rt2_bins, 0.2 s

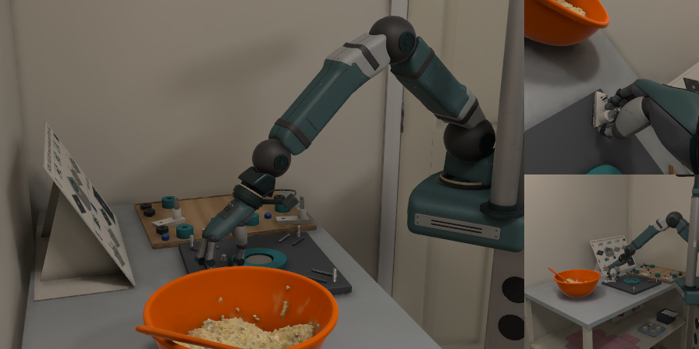R 369 568 48, 0 0 -100, 50 87 0, 29, tips 15 25 125, 24 69 126, 6 68 125. Base. Camera -313 1590 606, 48 -83 -28, -86 -50 0

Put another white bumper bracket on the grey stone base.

0 128 128 128 128 128 128 165 128 128 128 128 128 128 128 128 128 128 128 128
